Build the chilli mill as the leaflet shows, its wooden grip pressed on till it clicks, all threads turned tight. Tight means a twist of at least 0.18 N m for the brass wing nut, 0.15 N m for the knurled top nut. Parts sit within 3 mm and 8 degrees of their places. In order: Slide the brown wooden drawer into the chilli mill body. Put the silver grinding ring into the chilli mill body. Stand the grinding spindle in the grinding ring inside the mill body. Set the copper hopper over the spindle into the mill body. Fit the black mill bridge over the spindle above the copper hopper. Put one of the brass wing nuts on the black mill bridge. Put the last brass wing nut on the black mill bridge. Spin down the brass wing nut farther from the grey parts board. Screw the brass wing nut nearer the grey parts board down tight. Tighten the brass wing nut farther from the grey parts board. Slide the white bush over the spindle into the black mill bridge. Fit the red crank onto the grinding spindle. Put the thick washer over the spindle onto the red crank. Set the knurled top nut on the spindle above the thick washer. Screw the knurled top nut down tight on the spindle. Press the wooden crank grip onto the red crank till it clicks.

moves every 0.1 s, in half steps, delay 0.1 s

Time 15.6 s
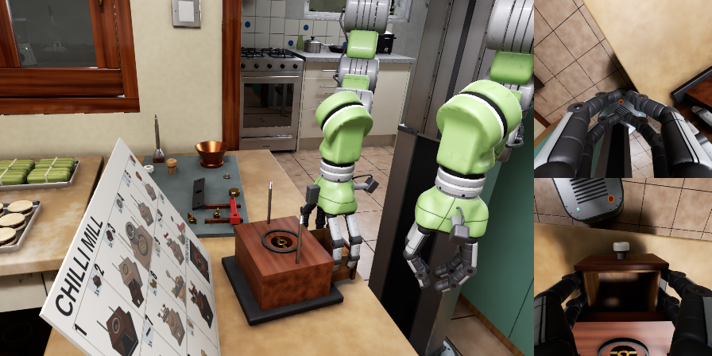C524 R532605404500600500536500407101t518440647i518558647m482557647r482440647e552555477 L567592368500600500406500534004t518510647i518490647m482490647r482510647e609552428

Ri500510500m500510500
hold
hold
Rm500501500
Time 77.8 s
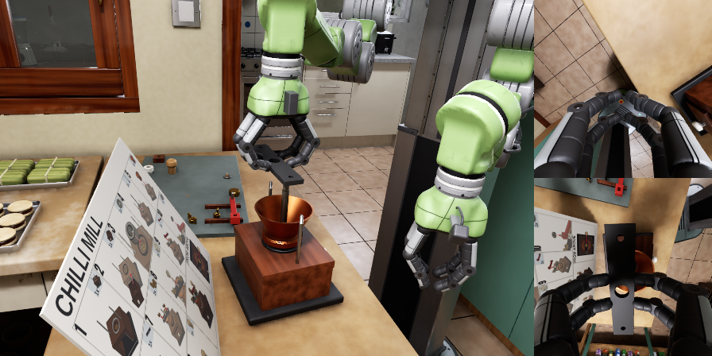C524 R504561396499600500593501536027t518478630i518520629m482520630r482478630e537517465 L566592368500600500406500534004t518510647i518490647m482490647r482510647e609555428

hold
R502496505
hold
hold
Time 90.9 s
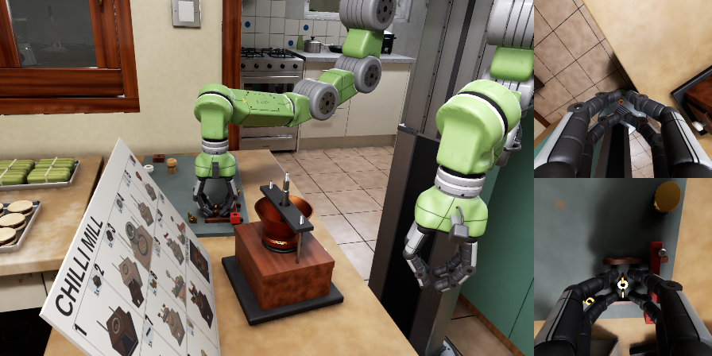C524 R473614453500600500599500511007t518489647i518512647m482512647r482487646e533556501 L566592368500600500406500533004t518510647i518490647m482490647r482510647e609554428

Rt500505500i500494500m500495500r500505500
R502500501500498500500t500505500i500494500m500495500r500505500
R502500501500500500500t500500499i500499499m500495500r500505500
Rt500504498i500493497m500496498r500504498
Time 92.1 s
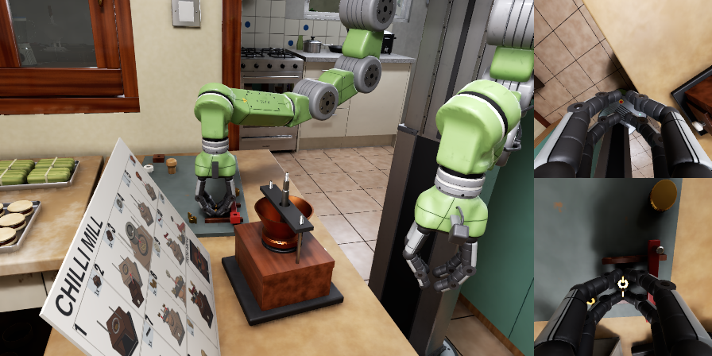C524 R473612453500600500600500510000t518493647i518508647m482507646r482492646e533555501 L566592368500600500406500534004t518510647i518490647m482490647r482510647e609554428

R519442476
R532430453
R545422435
R553416424
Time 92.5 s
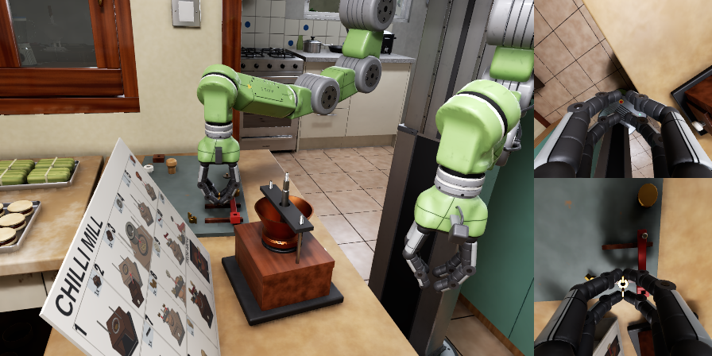C524 R476601447500600500600500510000t518493647i518508647m482507646r482492646e533551498 L566592368500600500406500534004t518510647i518490647m482490647r482510647e609554428

R555416420
R554416422
R554416422
R556416423
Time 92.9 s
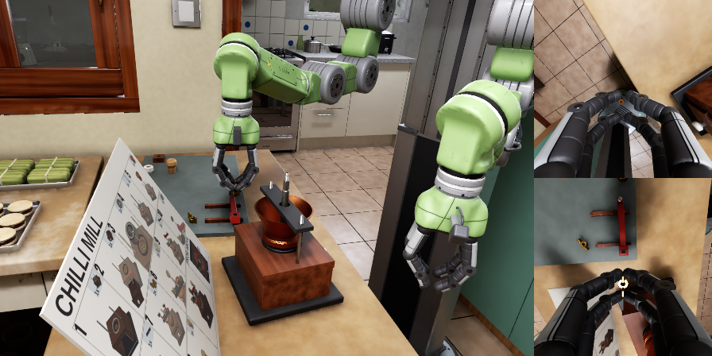C524 R487584431499600500600500510000t518493647i518508647m482507646r482492646e535541489 L566592368500600500406500534004t518510647i518490647m482490647r482510647e609554428

R557420421
R555434420
R553454426
R541480444
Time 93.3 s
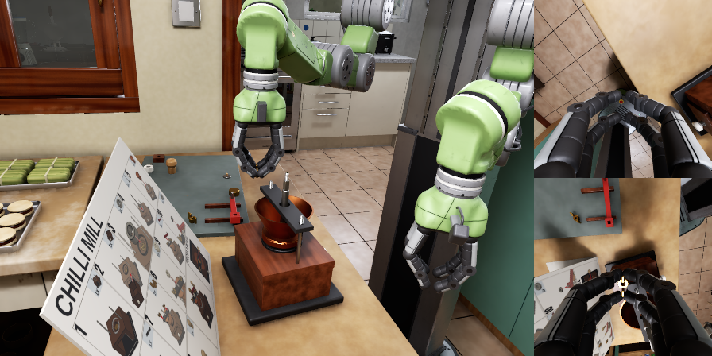C524 R499568412500600501600500510000t518493647i518508647m482507646r482492646e537527474 L566592368500600500406500534004t518510647i518490647m482490647r482510647e609554428

R526500466
R512508486
Re503488504
hold
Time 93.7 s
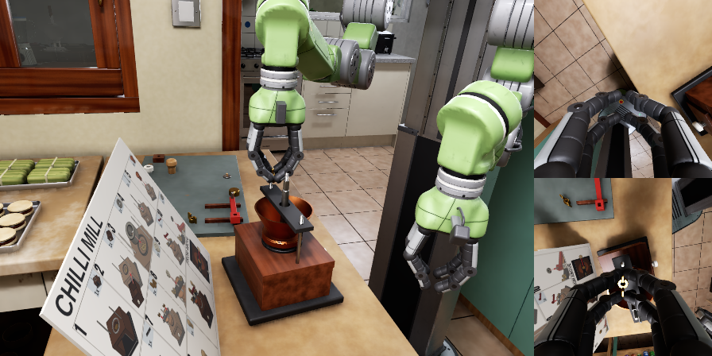C524 R504567405500600501600500510000t518493647i518508647m482507646r482492646e538527471 L567592368500600500406500534004t518510647i518490647m482490647r482510647e609554428

hold
hold
R500502518
R498506530
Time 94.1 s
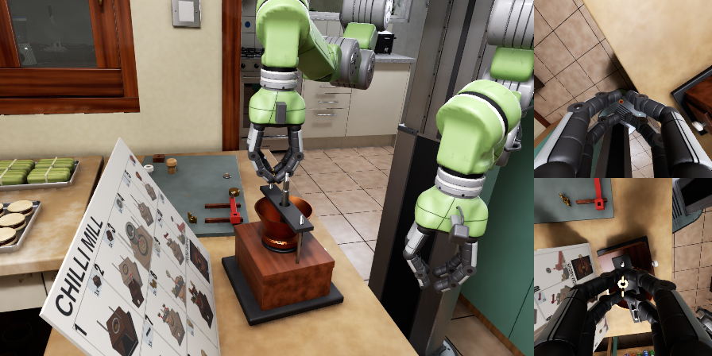C524 R504567405500600500600500510000t518493647i518508647m482507646r482492646e538526471 L567592368500600500406500534004t518510647i518490647m482490647r482510647e609554428

R497508534
R497506528
hold
R501500507
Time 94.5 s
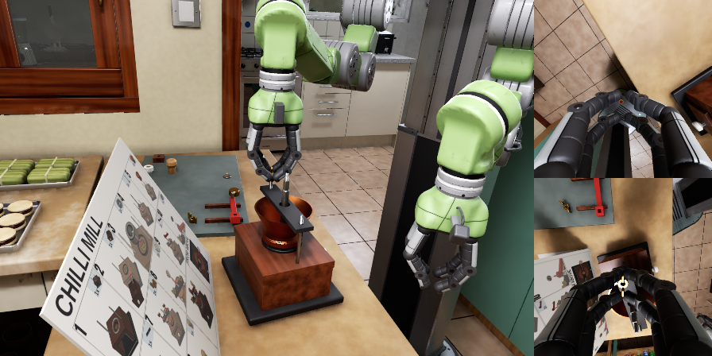C524 R504569411500600500600500510000t518493647i518508647m482507646r482492646e539529476 L566592368500600500406500533004t518510647i518490647m482490647r482510647e609554428

hold
hold
hold
R501500503
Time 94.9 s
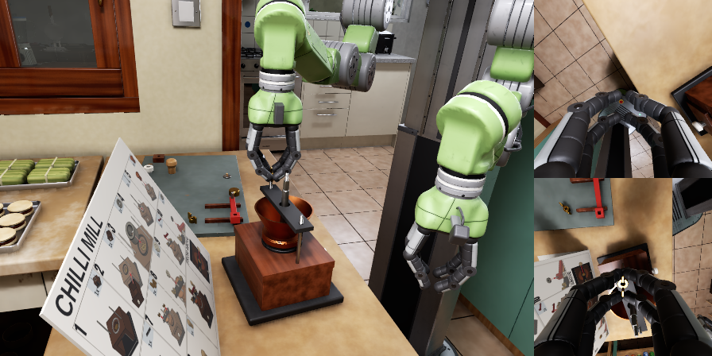C524 R504569411500600500600500510000t518493647i518508647m482507646r482492646e539529476 L566592368500600500406500534004t518510647i518490647m482490647r482510647e609554428

R501502503
R501504503
R501508503
R501510503
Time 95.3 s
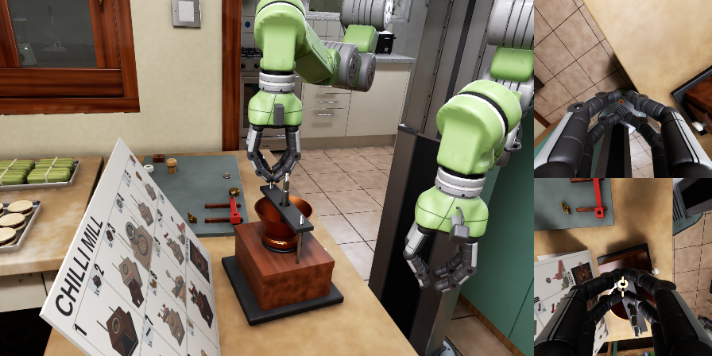C524 R504570411500600500600500510000t518493647i518508647m482507646r482492646e539530476 L566592368500600500406500534004t518510647i518490647m482490647r482510647e609554428

R501510503
R500508504
R500508504
hold
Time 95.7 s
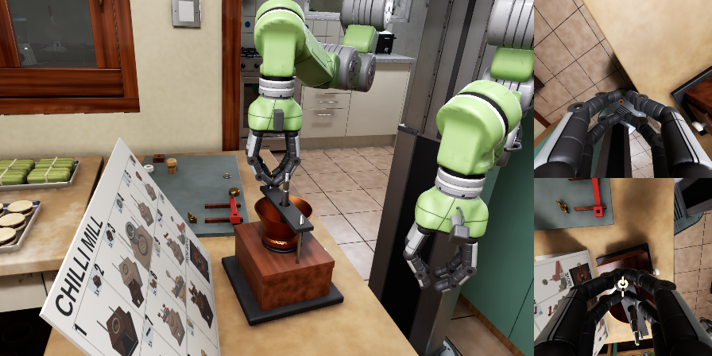C524 R504572411500600500600500510000t518493647i518508647m482507646r482492646e539531476 L566592368500600500406500534004t518510647i518490647m482490647r482510647e609554428

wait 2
Rt500505498i500492497m500494498r500506498
Rt500499500i500499500m500499500r500501500
Ri500501500m500501500r500499500
Rt500499500i500502500m500502500r500499500
Rt500498499i500502499m500502499r500498499
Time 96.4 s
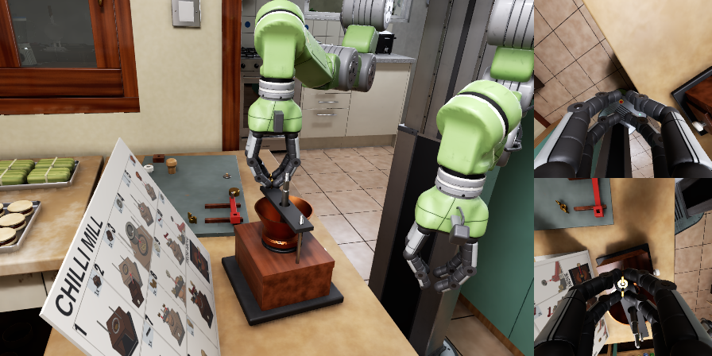C524 R504572411500600500600500510002t518491647i518509647m482509647r482490647e539531476 L567592368500600500406500534004t518510647i518490647m482490647r482510647e609554428

Rt500497500i500503500m500503500r500498500
Rt500494500i500506500m500506500r500494500
R501498503i500505500r500495500
Rr500497500
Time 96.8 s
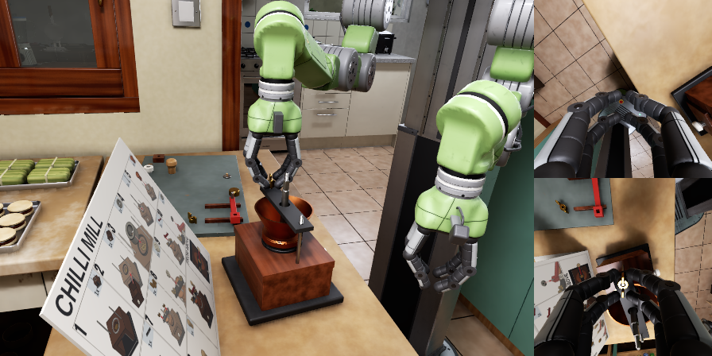C524 R504573411500600500600500510013t518486647i518514647m482514646r482486646e539532476 L566592368500600500406500534004t518510647i518490647m482490647r482510647e609554428

Ri500501500
R500488504
R496468507
R476464522500492500500
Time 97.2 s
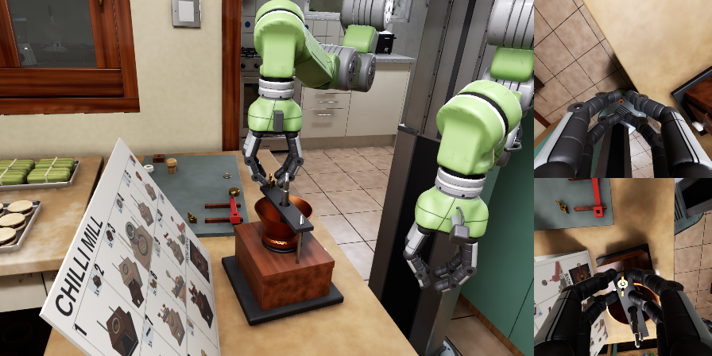C524 R503570411500600500600500510015t518485647i518515647m482515646r482485646e539530476 L566592368500600500406500534004t518510647i518490647m482490647r482510647e609554428

R445480544500480500500
R423516560500470500500
R414552565500464500500
R414578565500462500500
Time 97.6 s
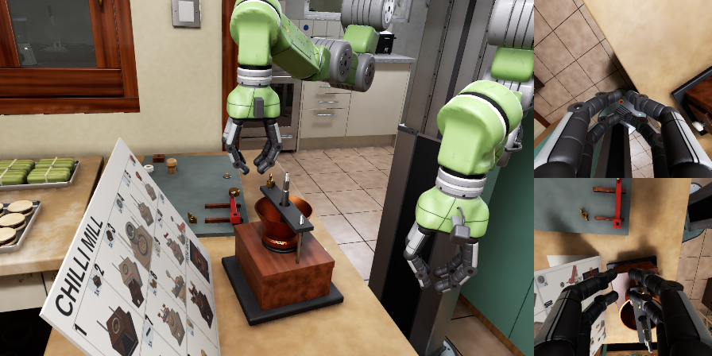C524 R489572421500600500596500528015t518485647i518515647m482515646r482485646e533530482 L567592368500600500406500534004t518510647i518490647m482490647r482510647e609554428

R418586562500460500500
R420586563500460500500
R421586561499460502500
R423584560499464502500
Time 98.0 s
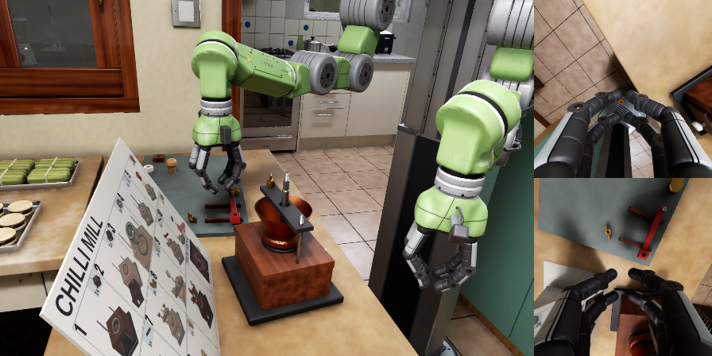C524 R474588432501600501586499551015t518485647i518515647m482515646r482485646e528536486 L566592368500600500406500533004t518510647i518490647m482490647r482510647e609554428

R427580557499470502500
R442568545499480502500
R464556527499488502500
R485534513
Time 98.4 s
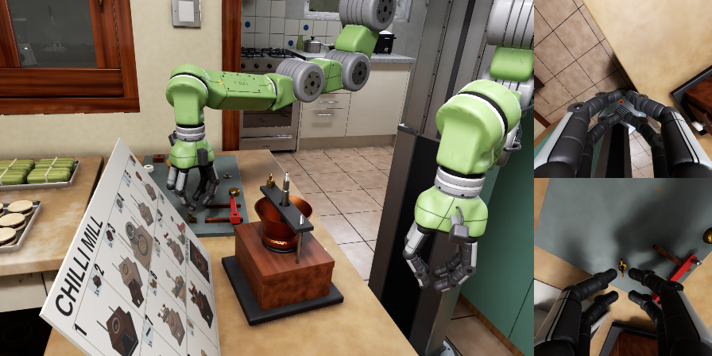C524 R460605443501600500574499567015t518485647i518515647m482515646r482485646e520543491 L566592368500600500406500533004t518510647i518490647m482490647r482510647e609554428

R497514505
hold
hold
hold
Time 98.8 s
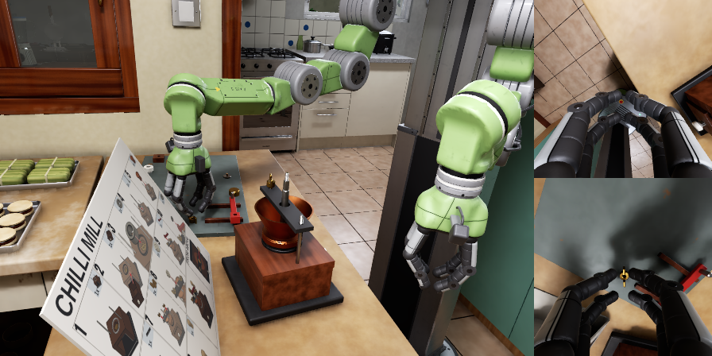C524 R460607443500600500574500567015t518485647i518515647m482515646r482485646e520544491 L567592368500600500406500534004t518510647i518490647m482490647r482510647e609554428

R503514504
R504528506499498502500
R504532506
R503524504
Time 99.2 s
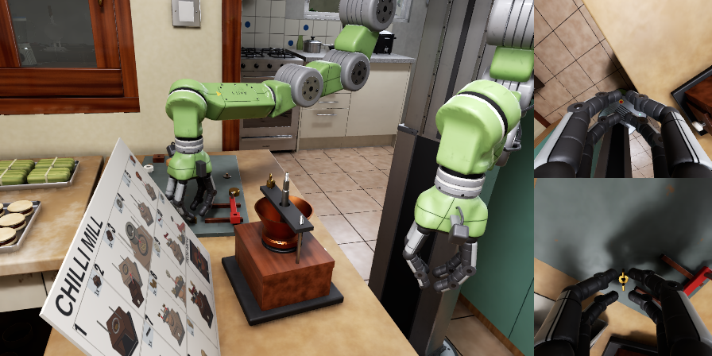C524 R460611444500600500573500568015t518485647i518515647m482515646r482485646e521545491 L566592368500600500406500534004t518510647i518490647m482490647r482510647e609554428

R502512501
hold
Rm500501501
hold
R504502502500498500500t500503500i500496500m500500501r500502500
Rt500506500i500494500m500497501r500504501
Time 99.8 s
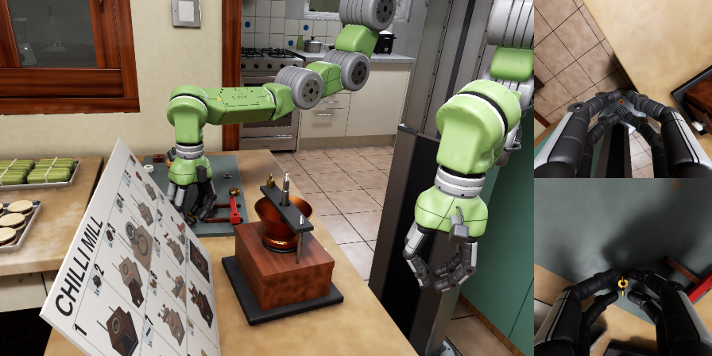C524 R460613444500600500573500568015t518485647i518515647m482514646r482485646e521546492 L566592368500600500406500534004t518510647i518490647m482490647r482510647e609554428

R504504502501498498500i500494500m500496501
Rt500506500i500494500m500496501r500505500e497478496
R503500504500500500500t500505500i500494500m500495500r500506500
Rt500501500i500498500m500495500r500506500
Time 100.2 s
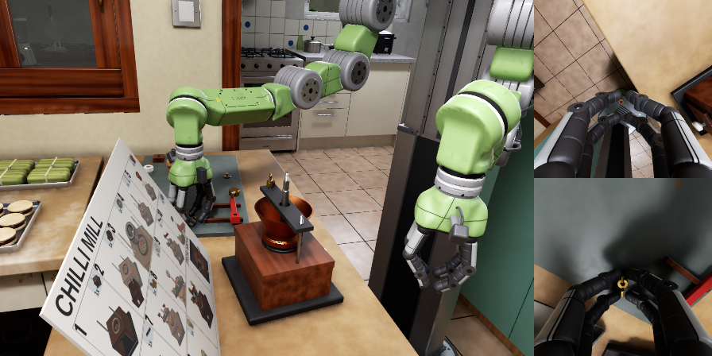C524 R460614444501600500572499569002t518491647i518509647m482509647r482489647e521546491 L566592368500600500406500534004t518510647i518490647m482490647r482510647e609554428

Rt500503499i500496498m500497499r500503499
Rt500507497i500491496m500493497r500507496
Rt500509496i500488495m500490495r500509495
hold
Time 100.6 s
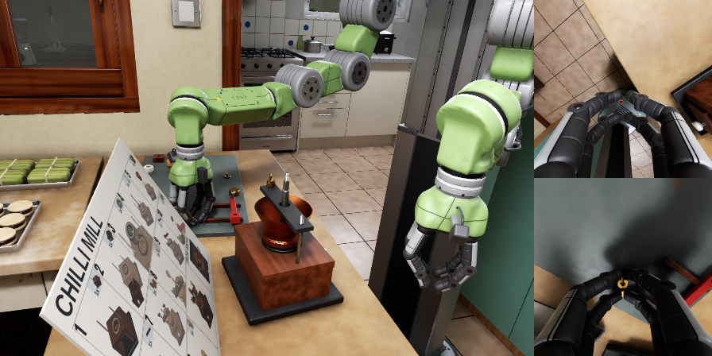C524 R460614444500600500573500569000t518492647i518508647m482507647r482492647e521545491 L566592368500600500406500533004t518510647i518490647m482490647r482510647e609554428

hold
Ri500489495m500492496
hold
hold
R504478497
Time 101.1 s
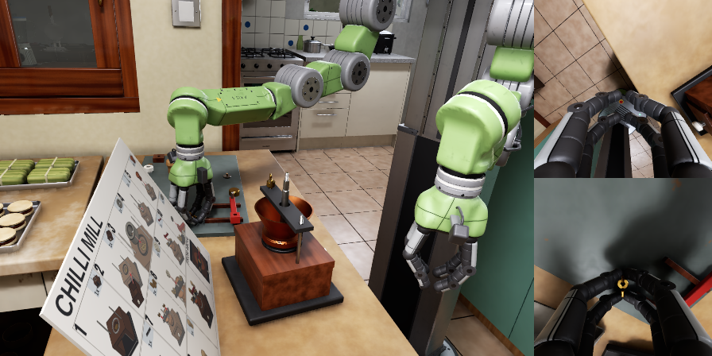C524 R460614444500600500573500569000t518493647i518508647m482507646r482492646e521545492 L566592368500600500406500534004t518510647i518490647m482490647r482510647e609554428

R508456488
R521438461
R537432434
R549426410
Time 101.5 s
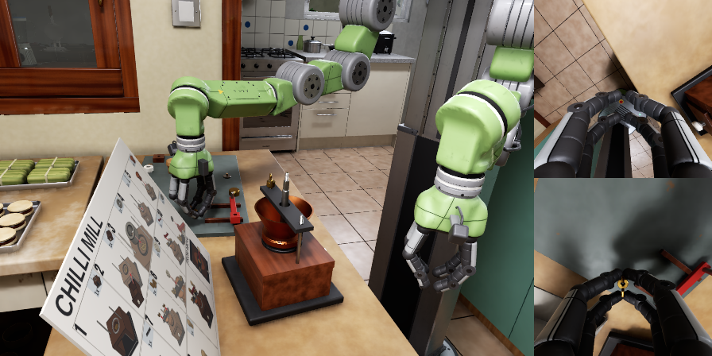C524 R463605438500600500573500569000t518493647i518508647m482507646r482492646e522541488 L566592368500600500406500534004t518510647i518490647m482490647r482510647e609554428

R553428406
R556426405
R557426408
R561424410
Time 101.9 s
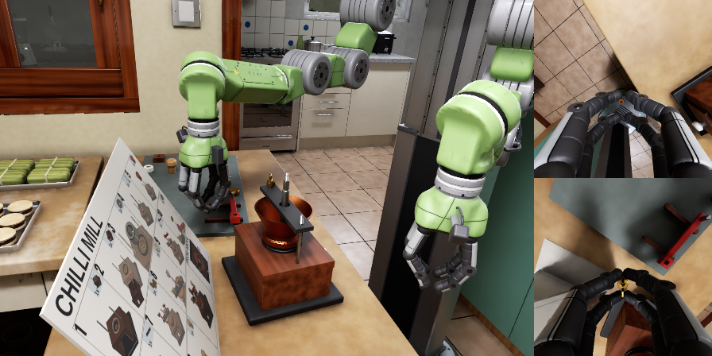C524 R474590419500600500573500569000t518493647i518508647m482507646r482492646e524531476 L566592368500600500406500534004t518510647i518490647m482490647r482510647e609554428

R562424410
R566424412e516450436
R567426415
R575432417
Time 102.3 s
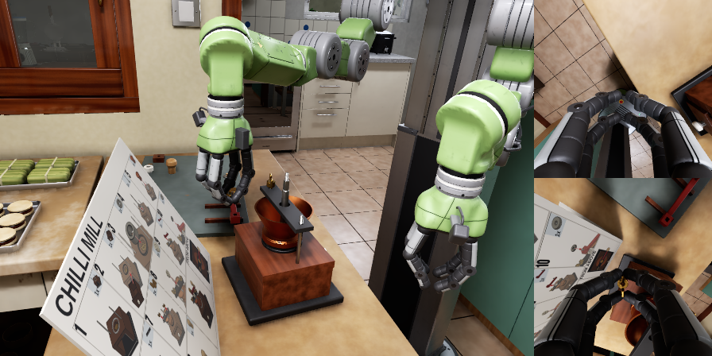C524 R485577402500600501573500569000t518493647i518508647m482507646r482492646e527523466 L566592368500600500406500534004t518510647i518490647m482490647r482510647e609554428

R580438419
R589462433
R591480447t500508496i500488494
R571504470i500489495
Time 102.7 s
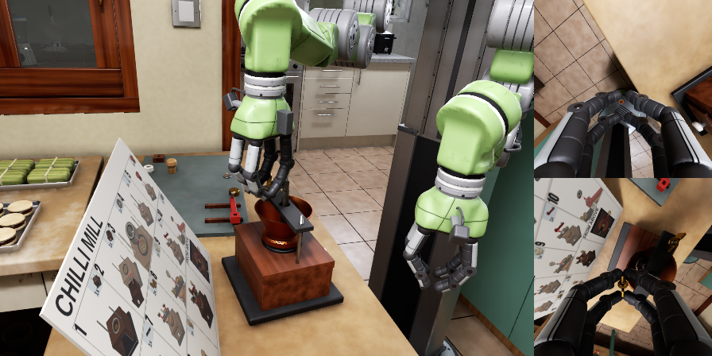C524 R503565383500600501573499569000t518493647i518508647m482507646r482492646e535511453 L567592368500600500406500534004t518510647i518490647m482490647r482510647e609554428

R544516488
R520516501
hold
R500500504
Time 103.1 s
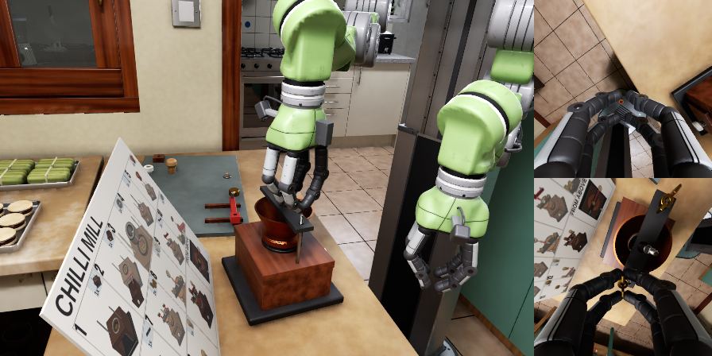C524 R512568380500600501573500569000t518493647i518508647m482507646r482492646e538513452 L567592368500600500406500534004t518510647i518490647m482490647r482510647e609554428

hold
hold
R504498504
R509502504
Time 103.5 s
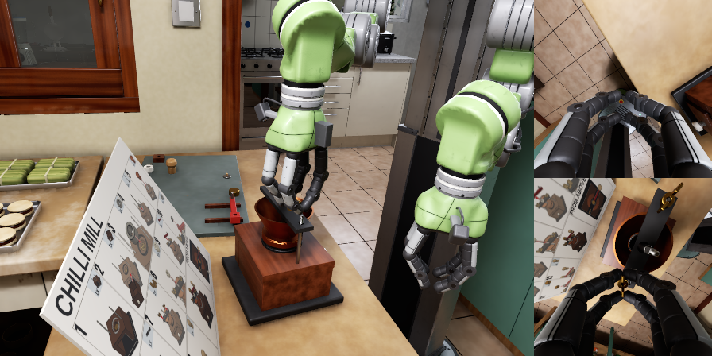C524 R511568380500600500573500569000t518493647i518508647m482507646r482492646e538514452 L566592368500600500406500534004t518510647i518490647m482490647r482510647e609554428

R511502505
R509504504
R509504504
R510502503
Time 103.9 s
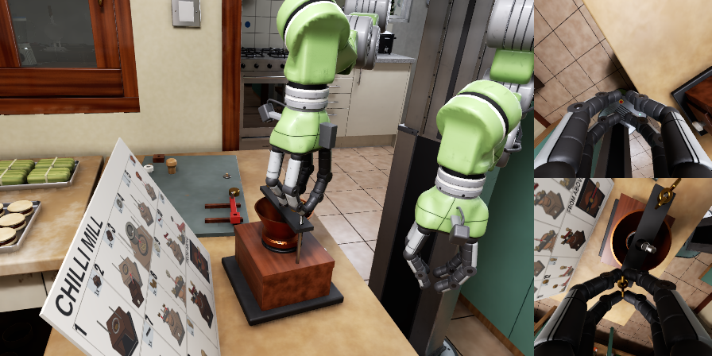C524 R513569380500600500573500569000t518493647i518508647m482507646r482492646e539515453 L567592368500600500406500533004t518510647i518490647m482490647r482510647e609554428

R512502504
R509502504
R506506505
R502508505
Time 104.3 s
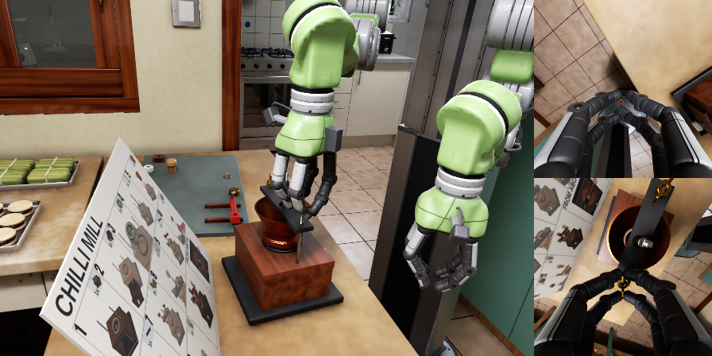C524 R515570380500600500573500569000t518493647i518508647m482507646r482492646e540516453 L567592368500600500406500534004t518510647i518490647m482490647r482510647e609554428

R500510504
R500510504
R500510504
R500510504
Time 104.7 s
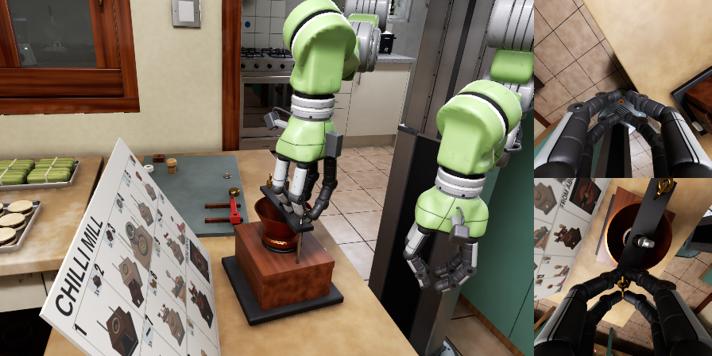C524 R515572380500600500573500569000t518493647i518508647m482507646r482492646e540518453 L567592368500600500406500533004t518510647i518490647m482490647r482510647e609554428

hold
Ri500487494
Rt500509496i500486494m500490496r500510495
Ri500485493m500489495r500511495
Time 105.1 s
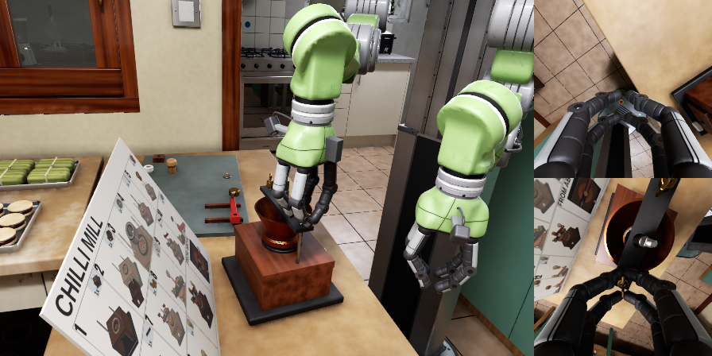C524 R515573380500600500573500569001t518492647i518509647m482508647r482491647e540518453 L567592368500600500406500533004t518510647i518490647m482490647r482510647e609554428

Rt500508497i500488495m500491496r500509496
Rt500503499i500496499m500497499r500503499
Rt500499500i500501500m500501500r500499500
Rt500499500i500501500m500501500r500499500
Rt500498500i500502500m500502500r500498500
Rt500498500i500502500m500502500r500498500
Rt500495500i500506500m500506500r500494500
Rt500495500r500495500
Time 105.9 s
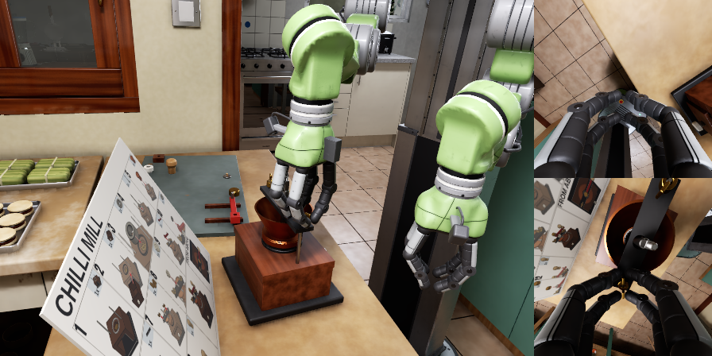C524 R515573380500600500573500569007t518489647i518512647m482511647r482488647e540518453 L566592368500600500406500534004t518510647i518490647m482490647r482510647e609554428

Ri500503500
hold
R503496504
R500486504
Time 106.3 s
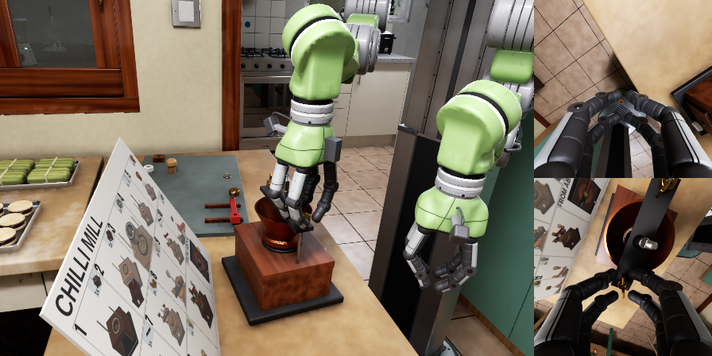C524 R515573380500600500573500569014t518485647i518515647m482515647r482485647e540518453 L567592368500600500406500534004t518510647i518490647m482490647r482510647e609554428

R500474504
R500468504
R503472504
R502482505
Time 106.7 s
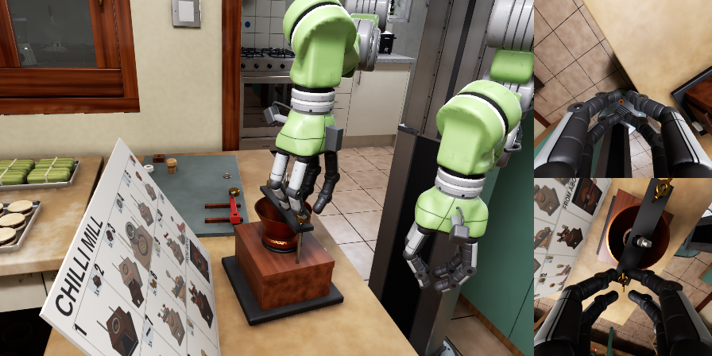C524 R515569380500600500573500569014t518485647i518515647m482515647r482485647e540516453 L566592368500600500406500534004t518510647i518490647m482490647r482510647e609554428

hold
R500498504
hold
Ri500500499
Rt500509500i500499501m500499502r500501502
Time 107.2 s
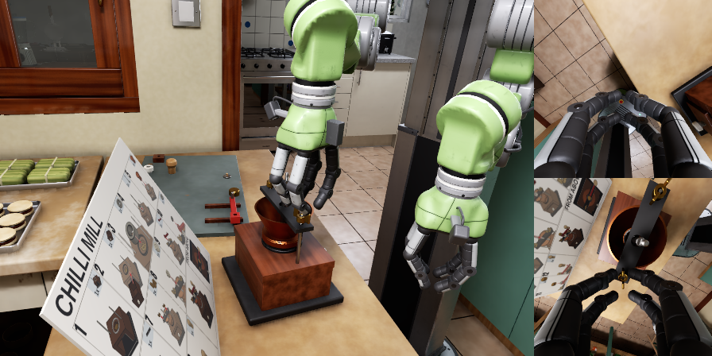C524 R515567380500600500573500569014t518485647i518515647m482515647r482485647e540515453 L566592368500600500406500534004t518510647i518490647m482490647r482510647e609554428

Rt500525499i500503506m500503506r500497506
Rt500543491i500495507m500495507r500505507
Rt500542485i500493506m500493505r500507505
Ri500490502r500508502
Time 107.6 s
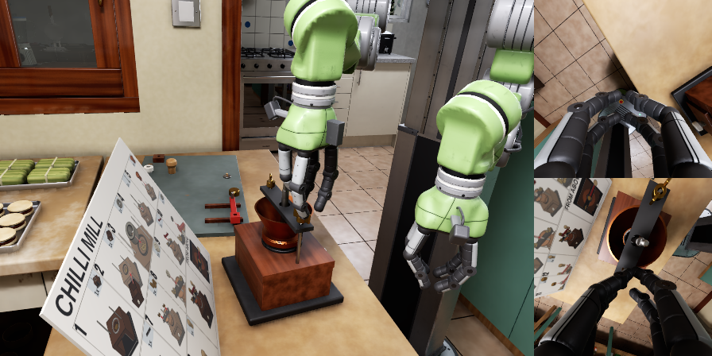C524 R515567380500600500573500569000t518517646i518526657m482514655r482486655e540515453 L567592368500600500406500534004t518510647i518490647m482490647r482510647e609554428

Rt500521487i500485499
Rt500516489i500491500m500496500r500504500
Rt498509493i500483496m500495497r500505496
Rt492500497i500477485m500494485r500506485
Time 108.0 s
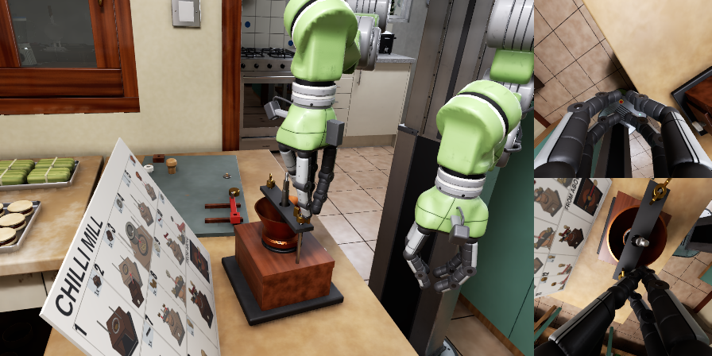C524 R515567380500600500573500569000t518521645i518530658m482508655r482493654e540515453 L566592368500600500406500534004t518510647i518490647m482490647r482510647e609554428

Rt486488500i500478466m500499467r500501467
Rt486481500i500487455m500501459r500499459
Rt492484501i500490465m500504468r500496468
Rt495489501m500505484r500495484
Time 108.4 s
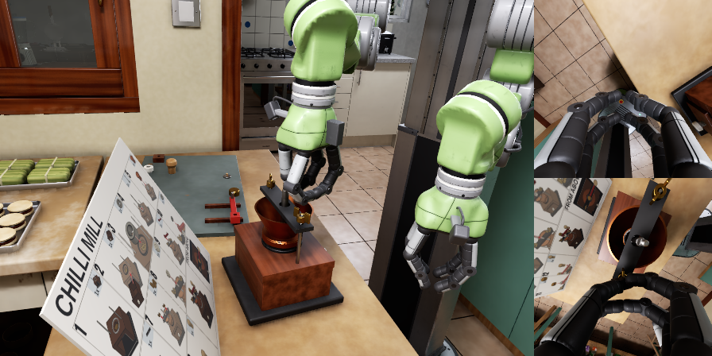C524 R515567380500600500573500569000t503503645i518511616m482508615r482493614e540515453 L566592368500600500406500534004t518510647i518490647m482490647r482510647e609554428

Ri500503497
Rt498498500i500501496m500502498r500498498
R500498504499504502500t500501500i500500496r500499499
R496496503499516502500
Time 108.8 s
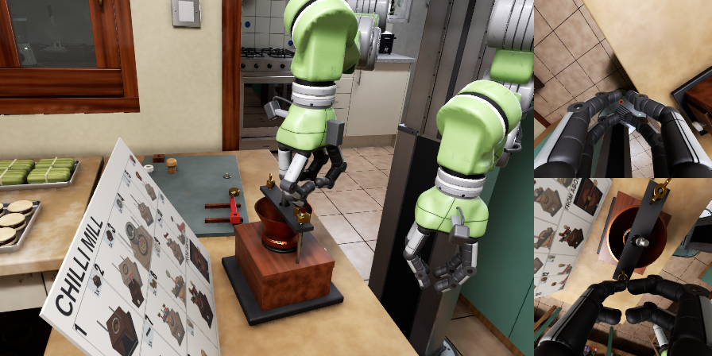C524 R515567380500600500573500568000t500498646i518512610m482511609r482489608e540515453 L566592368500600500406500534004t518510647i518490647m482490647r482510647e609554428

R490496502500530500500
R482498500498546499500t500499501i500499499
R479506498498554499500t500501501
R485520499500540500500
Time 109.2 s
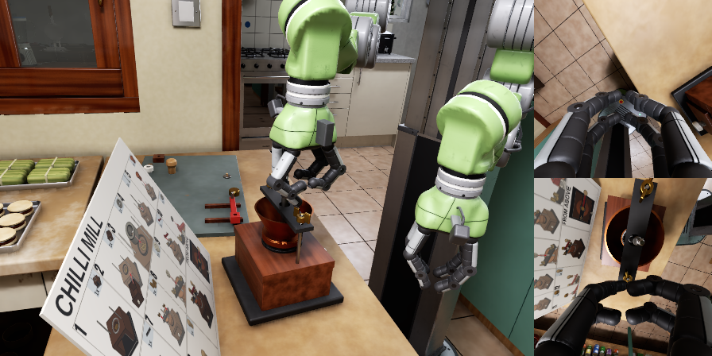C524 R512567379500600500587500549000t500499647i518512609m482511609r482489608e539515452 L567592368500600500406500534004t518510647i518490647m482490647r482510647e609554428

R495528502499520502500t500501500
R500522504499506502500
hold
hold
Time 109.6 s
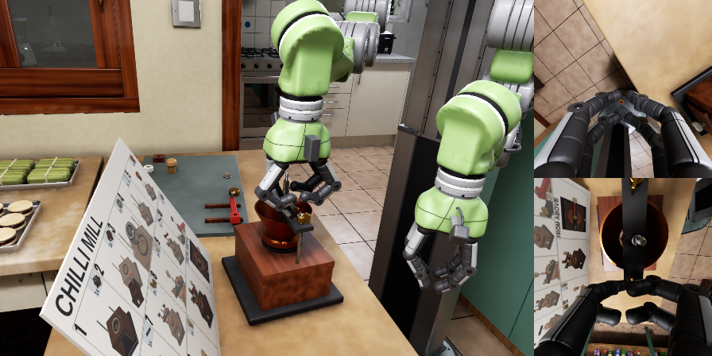C524 R511572379499600500593501536000t500500647i518511609m482511609r482489608e538517451 L566592368500600500406500534004t518510647i518490647m482490647r482510647e609554428

hold
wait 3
R502498505
hold
hold
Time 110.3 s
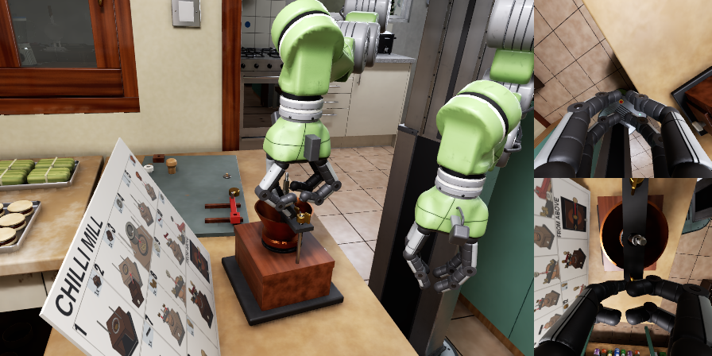C524 R511572379499600500593501536000t500500647i518511609m482511609r482489608e538518452 L567592368500600500406500534004t518510647i518490647m482490647r482510647e609554428

hold
R502498519
R506498532501500498500
R514500536
R523498529
